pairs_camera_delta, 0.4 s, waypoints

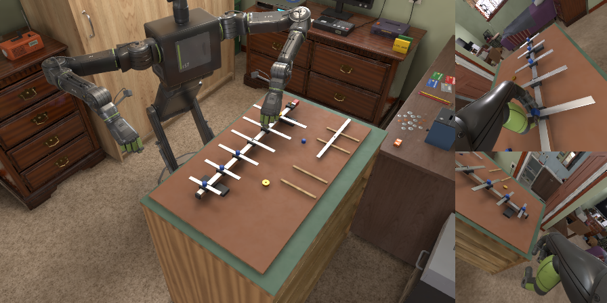R -345 -5 1326, 2 71 70, 76 45 -48, 15, tips 18 26 107, 17 68 107, 6 43 74, -10 40 66, -21 39 60. L 163 -117 1510, 3 72 70, 38 -65 66, 10, tips 15 -30 124, 23 -56 125, 6 -55 125, -10 -43 56, -22 -42 51. Base. Camera 1926, -3 -72 -70

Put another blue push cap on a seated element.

R: position x=+0 y=+0 z=+0 grip=+1 thumb thumb_x=+0 thumb_y=+0 thumb_z=+1 index index_x=+0 index_y=+0 index_z=+0 middle middle_x=+0 middle_y=+0 middle_z=+0 ring ring_x=+0 ring_y=+0 ring_z=-1 little little_x=+1 little_y=+0 little_z=+0 | L: position x=+0 y=+5 z=+5 grip=-10 thumb thumb_x=+1 thumb_y=-11 thumb_z=-3 index index_x=-1 index_y=+6 index_z=-2 middle middle_x=+0 middle_y=+3 middle_z=-1 ring ring_x=+0 ring_y=+1 ring_z=+0 little little_x=+0 little_y=+0 little_z=+0 | base forward=+0 left=+0 turn_left=+0.0
